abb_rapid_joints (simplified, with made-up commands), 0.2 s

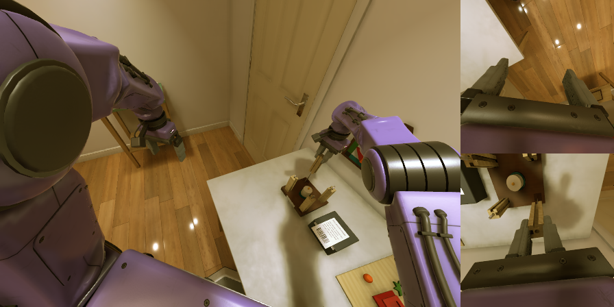R joints 117 -13 -19 52 48 -82 64, 654 -221 217, -1 -1 -100, 74 68 -1, 23. L joints 170 -19 -24 121 44 -70 -16, 400 330 329, 0 0 -100, 0 100 0, 94. Torso joints 798. Base. Camera 125 24 713, 65 20 -74, 30 -95 0
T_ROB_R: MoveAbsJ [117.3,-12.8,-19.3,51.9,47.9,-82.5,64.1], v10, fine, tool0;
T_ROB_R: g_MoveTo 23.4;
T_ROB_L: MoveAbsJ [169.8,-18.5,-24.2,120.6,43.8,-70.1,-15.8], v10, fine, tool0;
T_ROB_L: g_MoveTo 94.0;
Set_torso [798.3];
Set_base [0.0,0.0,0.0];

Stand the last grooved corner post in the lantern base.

T_ROB_R: MoveAbsJ [112.5,-13.0,-19.5,52.2,46.7,-76.0,62.1], v200, fine, tool0;
T_ROB_R: g_MoveTo 13.4;
